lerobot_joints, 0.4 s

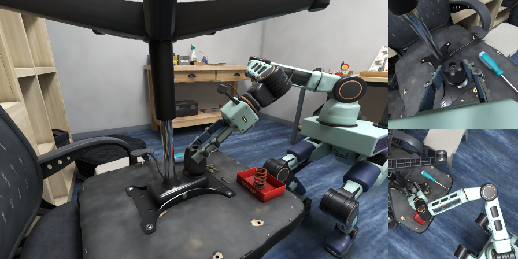R joints 47 77 87 105 54 -77 85, 703 -34 654, 69 -27 -68, -35 -94 2, 58. Torso joints 22. Base. Camera 942 390 886, -45 -83 -33, -88 47 0
{"j1.pos": 47.1, "j2.pos": 77.5, "j3.pos": 87.0, "j4.pos": 105.3, "j5.pos": 53.7, "j6.pos": -77.4, "j7.pos": 85.3, "grip.pos": 42, "t1.pos": 22.2, "forward.pos": 0.0, "left.pos": 0.0, "turn_left.pos": 0.0}

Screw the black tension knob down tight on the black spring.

{"j1.pos": 38.7, "j2.pos": 77.5, "j3.pos": 86.3, "j4.pos": 98.1, "j5.pos": 54.6, "j6.pos": -89.3, "j7.pos": 96.2, "grip.pos": 35, "t1.pos": 21.6, "forward.pos": 0.1, "left.pos": 0.1, "turn_left.pos": 0.0}
